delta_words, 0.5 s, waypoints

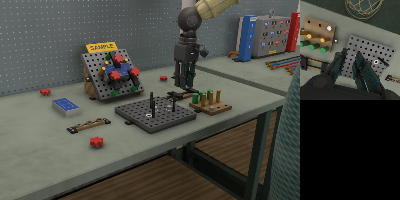R 140 355 1120, -1 100 1, -78 0 -63, 26. Base. Camera 489, 1 36 93, 100 -3 0

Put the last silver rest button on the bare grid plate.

R right 118 down 46 away 18 tipaway 0 B500500500
